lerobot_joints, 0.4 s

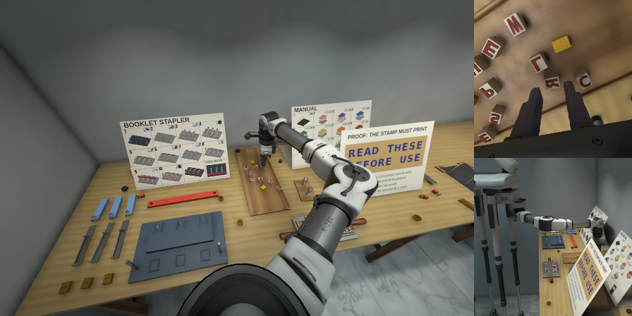R joints 46 90 -94 79 -90 86 -57, 836 -73 853, 0 -1 -100, 100 -1 0, 28. Torso joints 624. Base. Camera 252 7 1420, 72 6 -69, 8 -100 0
{"j1.pos": 46.3, "j2.pos": 89.9, "j3.pos": -94.1, "j4.pos": 79.1, "j5.pos": -89.8, "j6.pos": 86.1, "j7.pos": -56.6, "grip.pos": 25, "t1.pos": 624.2, "forward.pos": 0.0, "left.pos": 0.0, "turn_left.pos": 0.0}

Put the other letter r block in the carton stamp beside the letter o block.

{"j1.pos": 46.2, "j2.pos": 88.6, "j3.pos": -95.2, "j4.pos": 78.8, "j5.pos": -90.8, "j6.pos": 84.7, "j7.pos": -56.7, "grip.pos": 25, "t1.pos": 624.2, "forward.pos": -0.1, "left.pos": 0.0, "turn_left.pos": 0.0}
